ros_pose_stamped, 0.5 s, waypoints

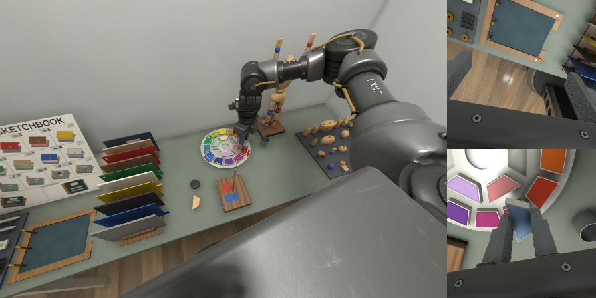R 505 -310 79, 0 0 -100, 48 -88 0, 22. L 456 439 310, 0 0 -100, 0 -100 0, 110. Base. Head -25 53. Camera 118 -31 638, 54 -25 -80, -42 -91 0
right_pose: {position: {x: 0.5053, y: -0.3095, z: 0.0795}, orientation: {x: 0.969, y: 0.245, z: -0.001, w: 0.001}}
right_gripper: {position: 0.0220}
left_pose: {position: {x: 0.4561, y: 0.4395, z: 0.3099}, orientation: {x: -1.000, y: 0.000, z: 0.000, w: 0.001}}
left_gripper: {position: 0.1100}
base: {forward: 0.0000, left: 0.0000, turn_left: 0.000}
head: {pan: -0.434, tilt: 0.927}

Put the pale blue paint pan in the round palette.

right_pose: {position: {x: 0.5388, y: -0.2017, z: 0.0551}, orientation: {x: 0.991, y: 0.134, z: 0.000, w: -0.003}}
right_gripper: {position: 0.0173}
left_pose: {position: {x: 0.4559, y: 0.4397, z: 0.3097}, orientation: {x: -1.000, y: 0.000, z: 0.000, w: 0.000}}
